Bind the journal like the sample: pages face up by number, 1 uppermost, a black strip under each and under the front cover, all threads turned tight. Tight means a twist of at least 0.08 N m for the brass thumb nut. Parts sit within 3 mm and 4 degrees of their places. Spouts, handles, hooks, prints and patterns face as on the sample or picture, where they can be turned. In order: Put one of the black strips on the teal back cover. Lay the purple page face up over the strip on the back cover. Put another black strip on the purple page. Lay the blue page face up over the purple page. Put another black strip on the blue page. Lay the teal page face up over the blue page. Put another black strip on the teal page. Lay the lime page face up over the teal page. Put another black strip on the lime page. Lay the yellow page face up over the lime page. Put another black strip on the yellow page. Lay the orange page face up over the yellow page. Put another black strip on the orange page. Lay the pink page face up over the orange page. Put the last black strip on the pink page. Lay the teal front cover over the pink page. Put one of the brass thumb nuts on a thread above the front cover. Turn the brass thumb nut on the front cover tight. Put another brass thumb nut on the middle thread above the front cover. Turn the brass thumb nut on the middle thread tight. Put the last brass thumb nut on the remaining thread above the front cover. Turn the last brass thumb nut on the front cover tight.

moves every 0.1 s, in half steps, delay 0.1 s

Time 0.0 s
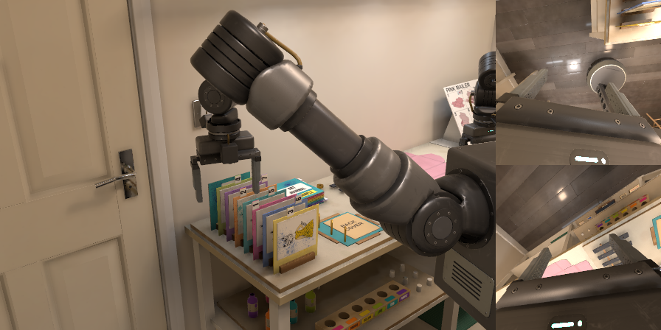C521 R664637585500600500403500474110e707552542 L484606484500600500597500526110e493526422

hold
R500496500 L500496500
R500486500e500486500 L500486500e500486500
R500470500e500470500 L500470500e500470500
R500456500e500458500 L501456498e500458500
R501448498e499452497 L501448498e503452499
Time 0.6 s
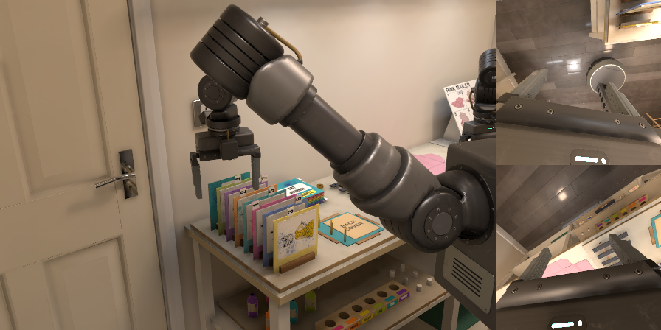C521 R664634585500600500403500474110e707549542 L484603484500600500597500526110e494523422

R500448500e499452497 L500448500e504452501
R500454500e500456500 L500454500e502456501
R500458500e500458500 L500458500e500458500
R500458500e500458500 L500458500e500458500
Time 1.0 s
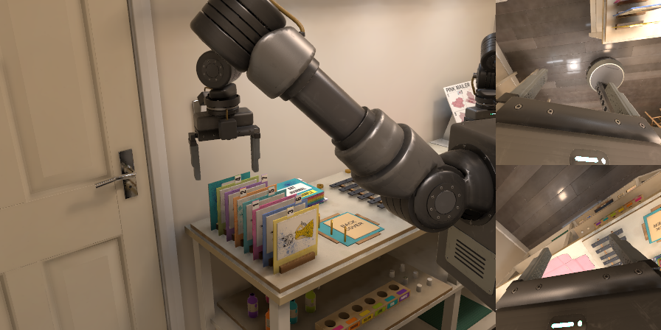C521 R664623585500600500403500474110e707540541 L484593484500600500597500526110e494514422

R500458500e500458500 L500458500e500458500
R501458498e500458500 L500458500e500458500
R501458498e500458500 L500458500e500458500
R500458500e500458500 L500458500e500458500
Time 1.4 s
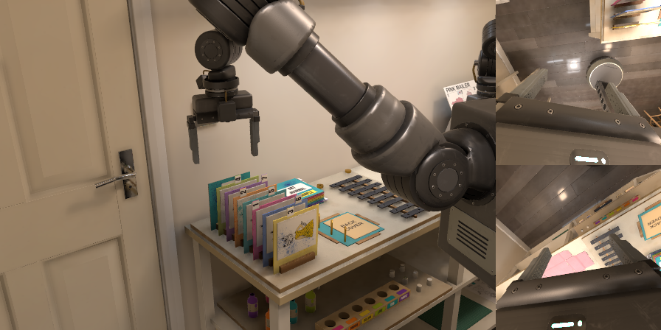C521 R664615585500600500403500474110e707531541 L484584484500600500597500526110e494505422

R500458500e500458500 L500458500e500458500
R500460500e500458500 L500458500e498458499
R500466500e501462503 L501466498e496462499
R500478500e502474504 L501478498e493472500
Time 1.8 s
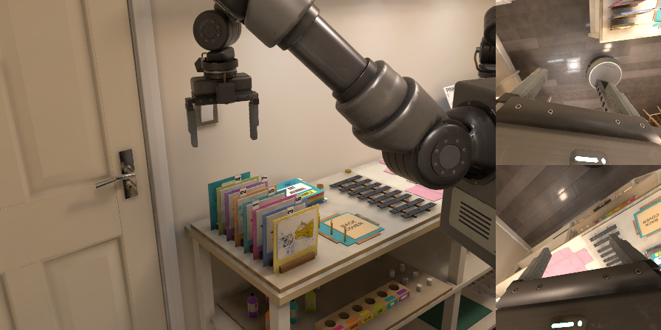C521 R664606585500600500403500474110e707522541 L484575484500600500597500526110e494496422

Re501488503 L500492500
hold
hold
hold
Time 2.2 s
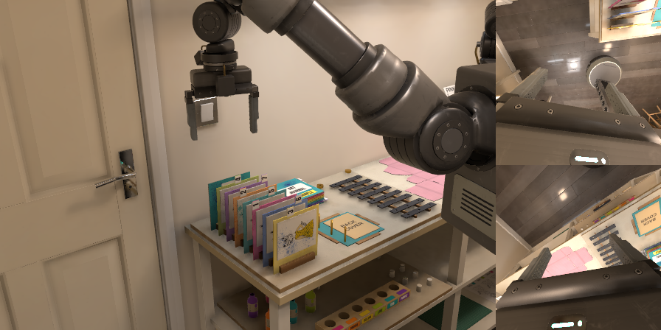C521 R664603585500600500403500474110e707519542 L484573484500600500597500526110e493493422

hold
B502500499
B510500493
B522500483
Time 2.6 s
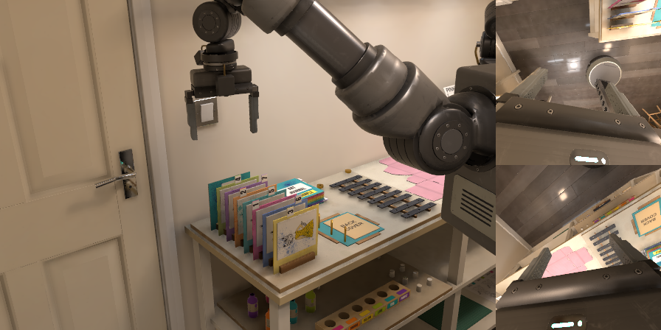C521 R664603585500600500403500474110e707519542 L484573484500600500597500526110e493493423

B535499472
R502508511 L502502516 B547498463
R505508511 B557498457
B563498454
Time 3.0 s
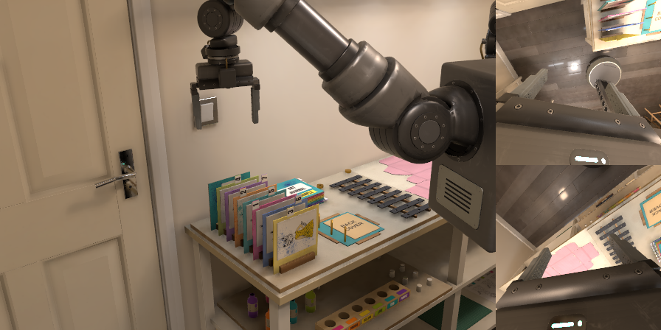C521 R673603593500600500402500481110e712519549 L486573507500600501598500519110e491493445

L502500504 B565497452
B565497449
B562497453
B557498458
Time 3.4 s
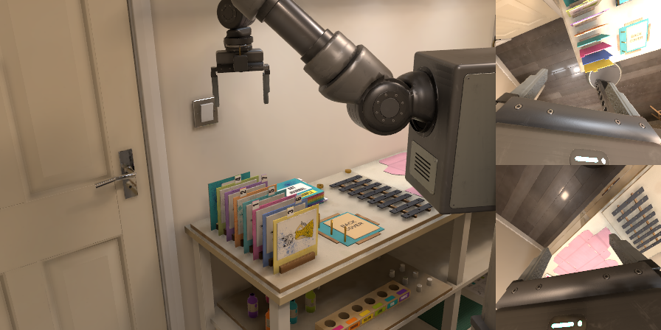C521 R692603613500600500400500495110e724519562 L494573554500600500600500505110e490493491

B549498463
B537499472
B524499482
R497494491 L496496485 B511499493
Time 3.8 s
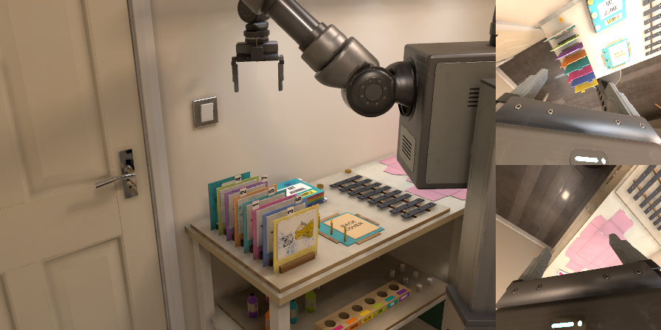C521 R708604626500600499400500506110e735519571 L505573589500600499600500494110e494493526

R495492489 B502499501
B499499510
L498498496 B499499518
B499499526
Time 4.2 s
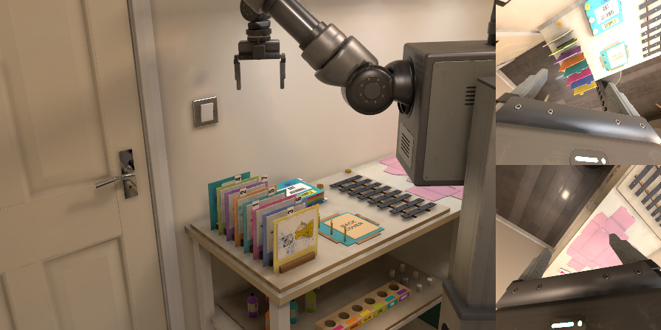C521 R708603627500600500400500507110e735519574 L505573590500600500600500494110e494493529

R498504506 L499502504 B499499533
R498500503 B500499541
B499499548
R497496498 B499499555
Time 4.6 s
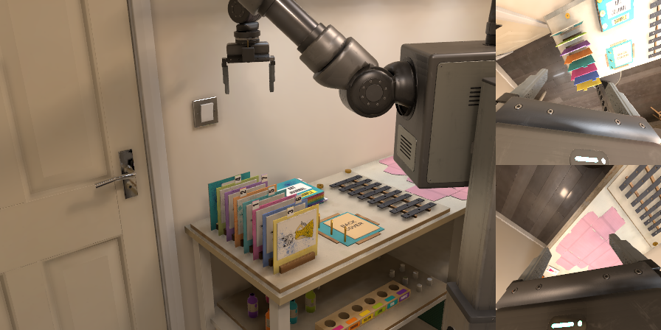C521 R695604635500600500400500497110e726519583 L496573579500600500600500503110e491493516

L498500496 B498499560
R498500499 B498499565
B498499570
B499499576
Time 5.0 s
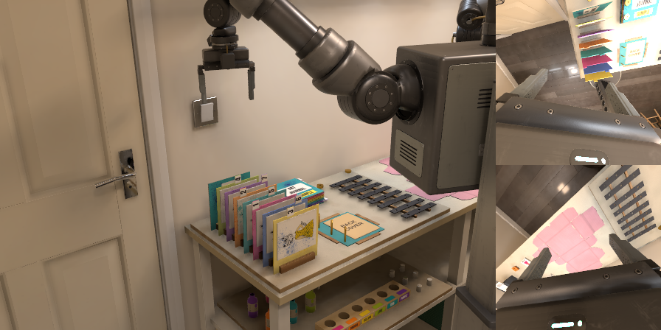C521 R668603644500600500402500480110e708519599 L482573554500600500598500520110e488493492

L499498497 B499499579
R498498499 B498499583
B498499585
L499500497 B498499586
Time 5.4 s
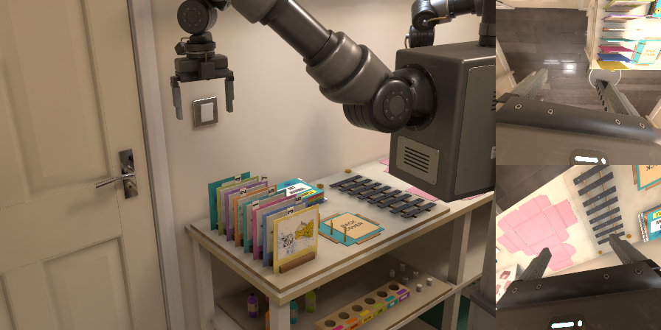C521 R631603649500600500409500459110e680519614 L470573520500600500591500541110e490493460

B499499587
B499499588
R500500500 B499499587
B498499586
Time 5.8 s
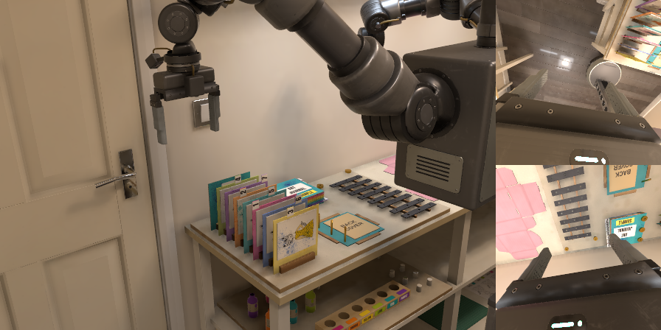C521 R590603645500600500422500437110e647519623 L467573479500600500578500563110e501493426

B498499584
B499499580
B499499577
B499499573
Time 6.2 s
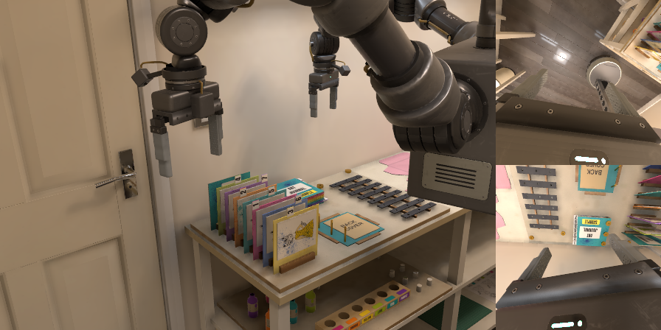C521 R553603630500600500440500420110e613519623 L473573440500600500560500580110e519493397

B499499570
R502500501 B499499563
L502500501 B499499557
R503500502 B500499550
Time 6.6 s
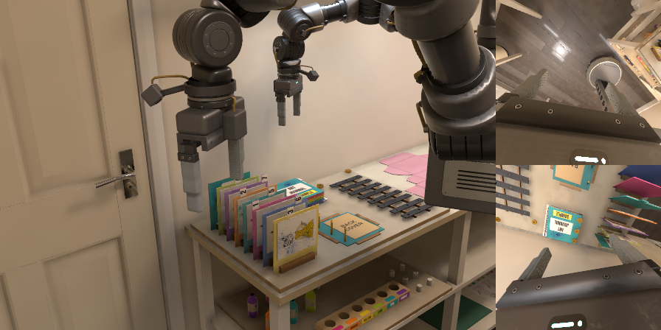C521 R525603612500600500457500410110e585519617 L486573410500600500543500590110e539493377

B500499544
L499498504 B500499538
B500499531
B500499522
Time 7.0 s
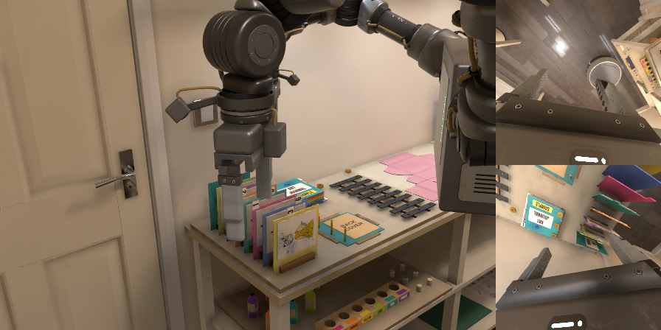C521 R510603598500600500469500405110e569519611 L497573392500600500531500595110e554493366

R502500501 L499500502 B500499514
R503500502 B500499506
R502500504 L499498504
hold
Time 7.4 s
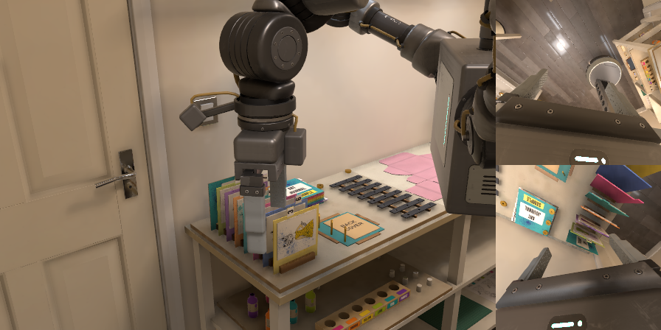C521 R505603592500600500474500404110e563519608 L501573386500600500526500596110e560493363

hold
hold
hold
R506508502500498500460
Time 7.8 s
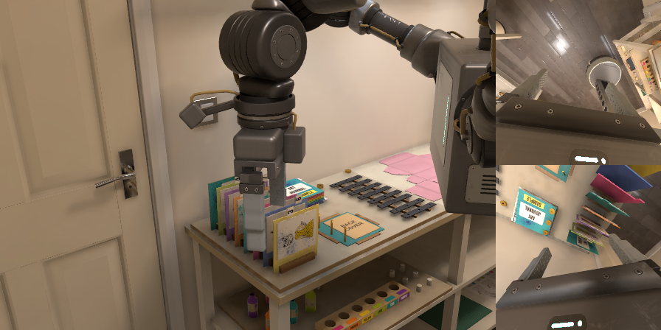C521 R505603593500600500474500404110e563519608 L501573387500600500526500596110e559493364

R516522506500496500460
R531546511500492500460
R545564516500488500460
R557580519500484500460
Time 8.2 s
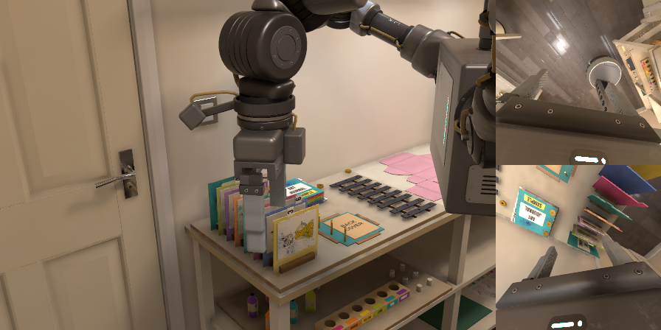C521 R508608594500600500476500403079e565521611 L501573387500600500526500596110e559493364

R565588522500482500467e534542550
R572590522500480500500e539552553
R578584521500480500500e546562557
R585576524500480500500
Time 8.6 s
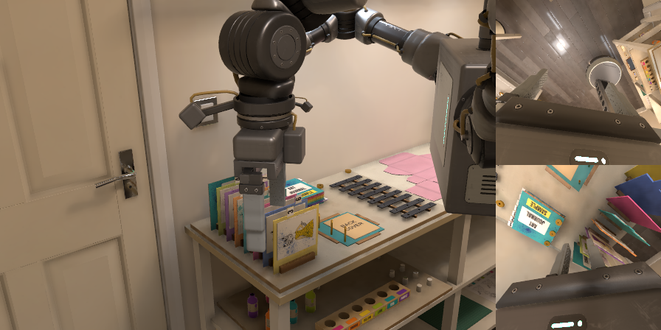C521 R521625598500600500489500401031e571531622 L501573387500600500526500596110e559493364

R591570525500480500500
R597564524498478499500
R601556522498478499500e581554552
R605548523500478500500e587550546
